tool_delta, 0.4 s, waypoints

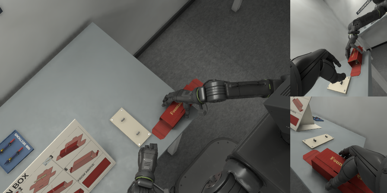R 97 1433 430, -24 91 -33, -87 -6 49, 81, tips 13 -11 103, 18 89 104, 3 89 106, -10 90 102, -23 88 86. L 14 1359 258, 12 85 52, -10 53 -84, 12, tips 13 -21 104, 13 -54 104, 5 -37 62, -8 -34 55, -18 -33 50. Base. Camera 1467, -1 95 32, 100 1 0

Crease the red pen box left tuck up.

R501501501500500500469t500523502i500481501m500484499r500482500l500487506 L501500500500500500501t499499500i500497501m500500500r500500500l499500500 B500500500
